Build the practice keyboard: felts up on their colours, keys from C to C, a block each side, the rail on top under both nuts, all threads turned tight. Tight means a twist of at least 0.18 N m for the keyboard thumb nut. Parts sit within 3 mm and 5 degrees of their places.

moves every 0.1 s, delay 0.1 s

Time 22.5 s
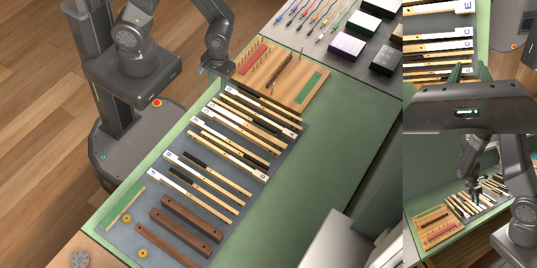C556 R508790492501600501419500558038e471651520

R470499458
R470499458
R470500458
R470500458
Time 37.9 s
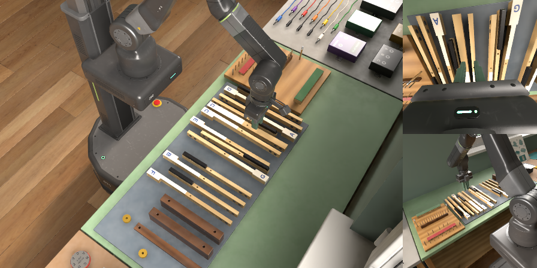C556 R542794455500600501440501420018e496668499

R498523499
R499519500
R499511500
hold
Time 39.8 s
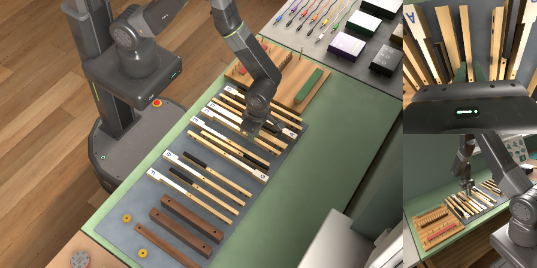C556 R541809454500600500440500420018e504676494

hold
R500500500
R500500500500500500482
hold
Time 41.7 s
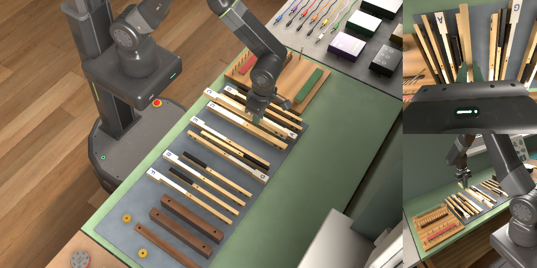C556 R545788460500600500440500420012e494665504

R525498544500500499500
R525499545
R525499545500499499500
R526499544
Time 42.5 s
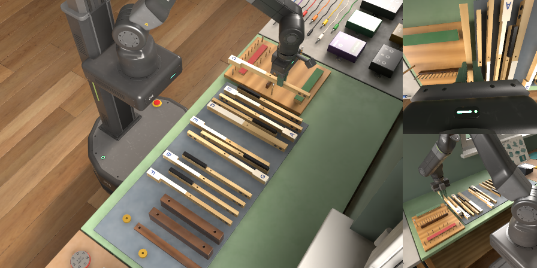C556 R569787502501600499441500419012e503667527

R526499544
R525499544500499499500
R525499544
R524499543500499499500
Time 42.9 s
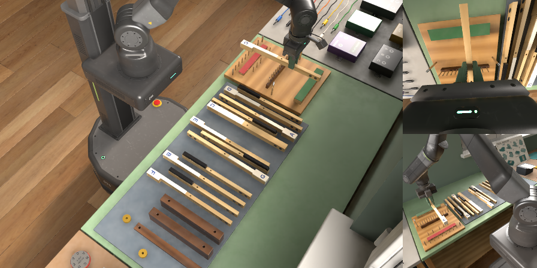C556 R580787519502600498442500419012e507670534

R523499540
R518502532
R513507524
R508512515
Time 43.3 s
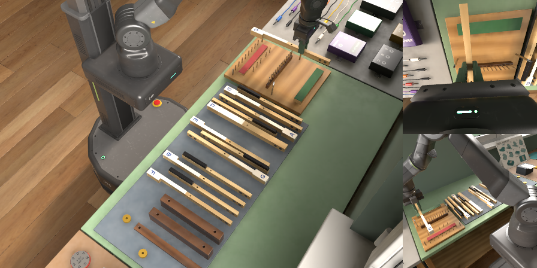C556 R591788538503600498442500418012e514677544

R504514508
R501508502
R499502500
hold
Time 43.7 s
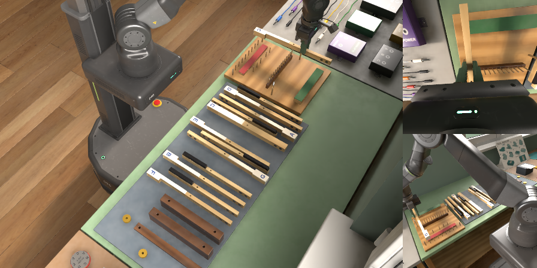C556 R593793541503600498442500418012e516680545

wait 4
R498498499
hold
hold
R499499500
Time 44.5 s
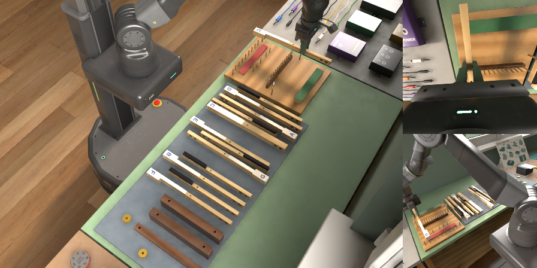C556 R593793541503600498442500418012e516679545

hold
R499500500
R499500500499500501500
R499501500
R499503500500501500500
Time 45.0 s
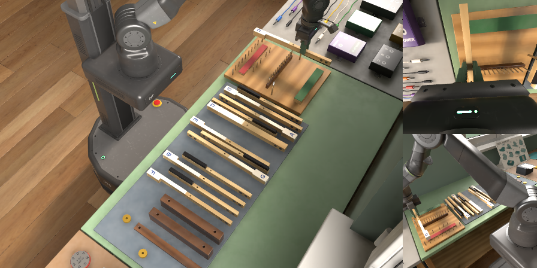C556 R593793541502600497442499418012e517680546

R498504500
R498504500
R499504500
R499504500
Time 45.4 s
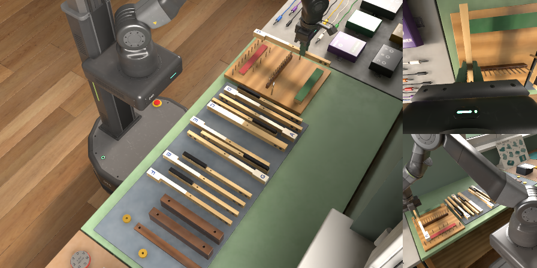C556 R593796541502600497442499419012e518681546

R499504500
R499504500
R499504499
R499504499
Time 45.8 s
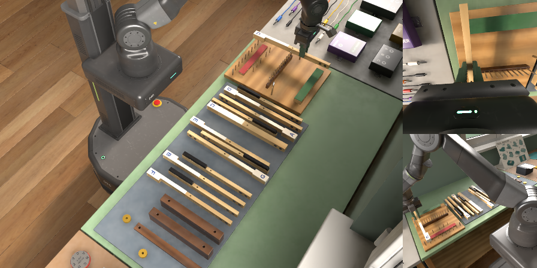C556 R593798541502600497442499419012e519682546

R499504500
R499503500
R499503500
R498504500
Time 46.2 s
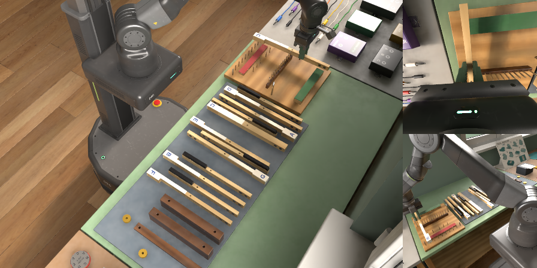C556 R593800541502600497442499419012e520683546

R499504500
R499504500
R499503500
hold
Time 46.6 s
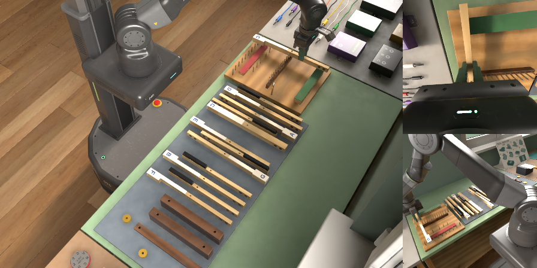C556 R593802541502600497442499419012e520684546

hold
hold
R499499500500500500510
R499499500500500500505
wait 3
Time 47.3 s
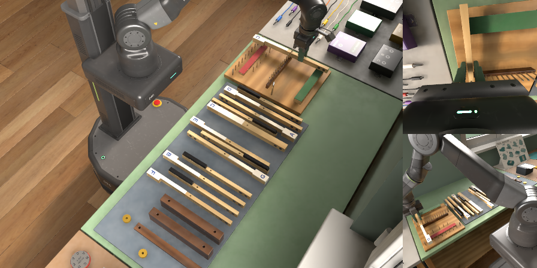C556 R593802541502600497442499419020e521685546

hold
hold
hold
R499486499
R498473498
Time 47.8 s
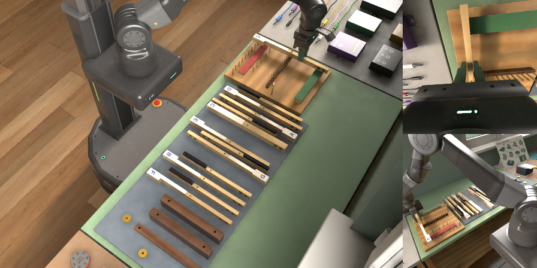C556 R593800541502600497442499419017e520683546

R494470493
R490475485
R484484472
R478494461
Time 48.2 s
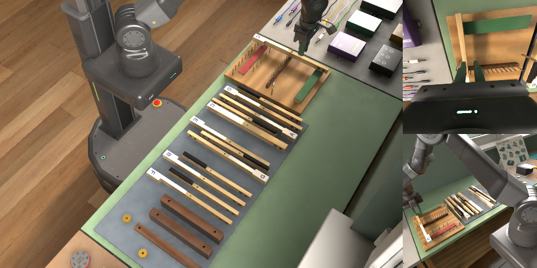C556 R589790534502600497442499419017e513676542

R475498455
R474499453
R473499453501500501500
R473499453
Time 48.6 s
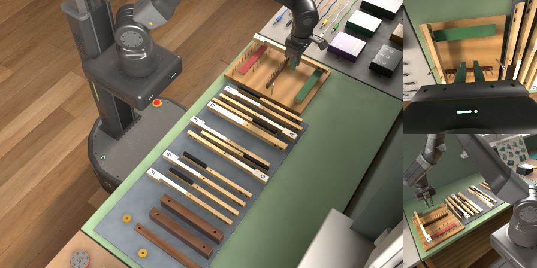C556 R579790516502600498442500419017e509672534

R473499453
R473499453
R473499453
R474499453500499500500
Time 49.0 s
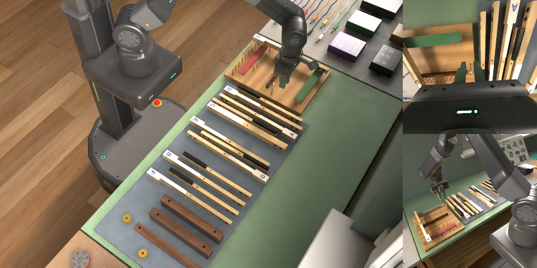C556 R566790492501600499442500419017e503668520

R474499453500499501500
R474499453
R473499453
R473499453
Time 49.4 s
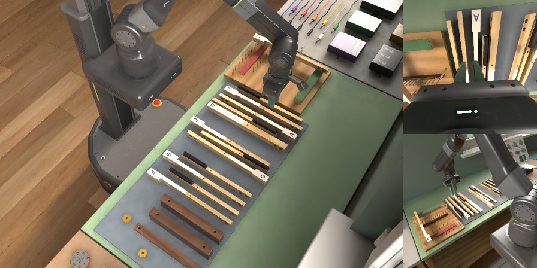C556 R555790471501600499443500418017e499667509

R474499454
R474500454500500501500
R474500453
R475500455
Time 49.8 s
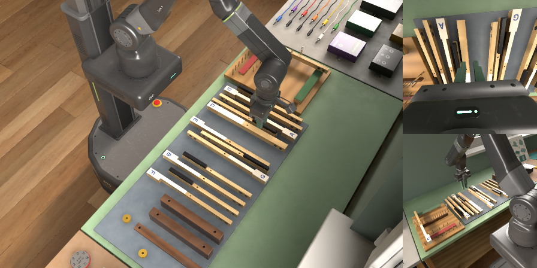C556 R543790450500600500443500418017e495668498

R478501462500500500500
R482504470
R488511479
R492519487
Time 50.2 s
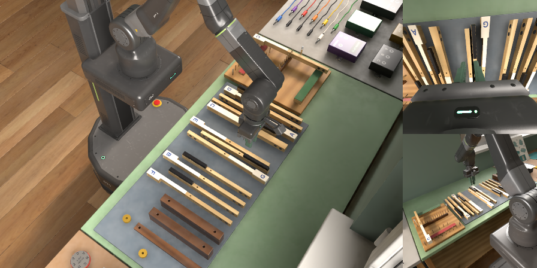C556 R536792436500600500443500418017e493671489

R496521494
R498519499
R499511500
hold
